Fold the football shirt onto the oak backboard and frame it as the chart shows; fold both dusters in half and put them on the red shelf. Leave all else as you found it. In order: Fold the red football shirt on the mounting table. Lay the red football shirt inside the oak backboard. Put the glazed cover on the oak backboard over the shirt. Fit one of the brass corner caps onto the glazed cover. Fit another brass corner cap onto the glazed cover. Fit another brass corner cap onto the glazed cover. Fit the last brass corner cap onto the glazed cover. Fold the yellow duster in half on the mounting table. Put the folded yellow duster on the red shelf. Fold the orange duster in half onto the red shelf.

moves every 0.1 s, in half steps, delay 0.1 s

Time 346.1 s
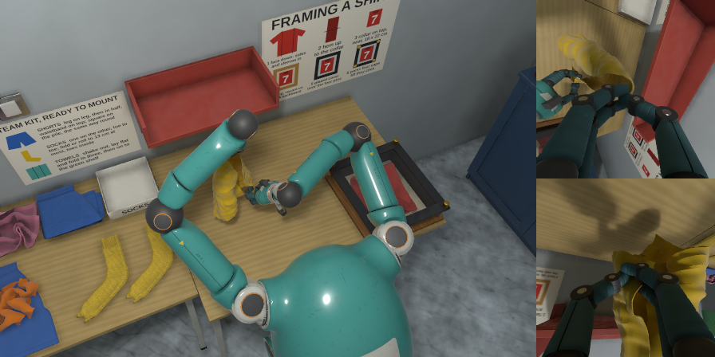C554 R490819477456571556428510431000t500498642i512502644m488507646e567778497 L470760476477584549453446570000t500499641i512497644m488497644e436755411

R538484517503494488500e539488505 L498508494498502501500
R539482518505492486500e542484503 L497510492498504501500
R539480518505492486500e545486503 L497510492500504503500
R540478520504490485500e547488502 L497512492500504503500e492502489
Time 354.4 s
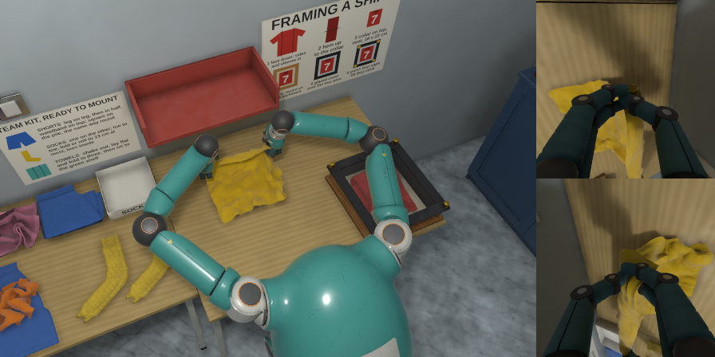C554 R503831531484593534538538415000t500498642i512502644m488506646e584791505 L444830504484593534479463590000t500499641i512497644m488497644e419788419

R504502489496500498500 L506500485496500498500
R506502485496500498500 L508502484496500498500
R508502487496500498500 L510502483496500498500
R509502486496500498500 L508502481495500496500
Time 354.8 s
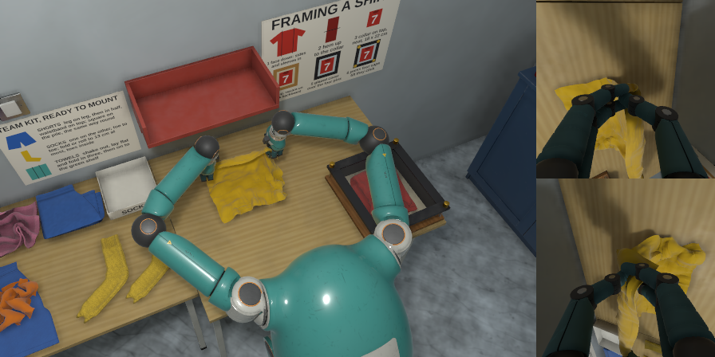C554 R504831529485594532538535415000t500498642i512502644m488506646e584791505 L445831502485594532478465591000t500499641i512497644m488497644e419787418

R510504483495500496500 L510502480495500496500
R508506481495500496500 L510506477493498498500e500490493
R510508480495500496500 L512506476493498498500e497492490
R512508479492498496500 L514506475495500496500
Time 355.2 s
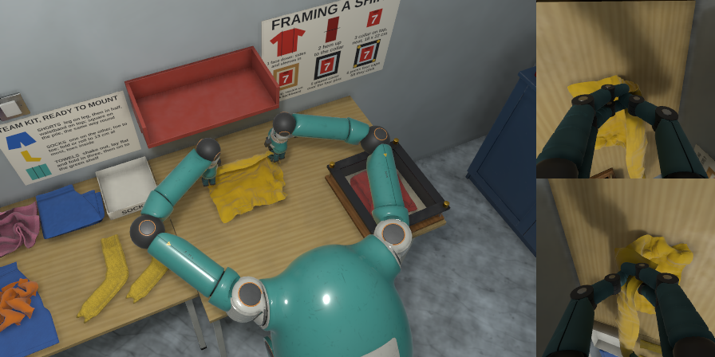C554 R506832525487595528539531413000t500498642i512502644m488506646e585792505 L447832497487595528477470592000t500499641i512497644m488497644e418787417

R510510477492498496500 L514510475492500496500
R512512476492500496500 L514512472492500496500
R514514475492500496500 L514514469492500496500
R514518472492500496500 L516518468492500496500
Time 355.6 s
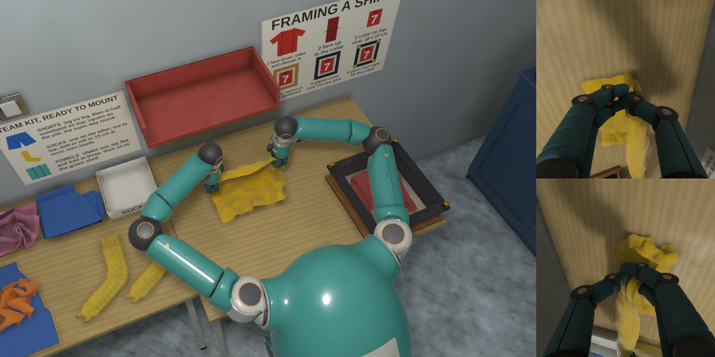C554 R508835520490597523540525412000t500498642i512502644m488506645e586792506 L451834491490597523476475594000t500499641i512497644m488497644e417787415

R514522472492500496500 L518522467492500496500
R514526475492500496500 L518526467492500496500
R514526475492500496500 L516526471492500496500
R512528476492500496500 L515528474492500496500
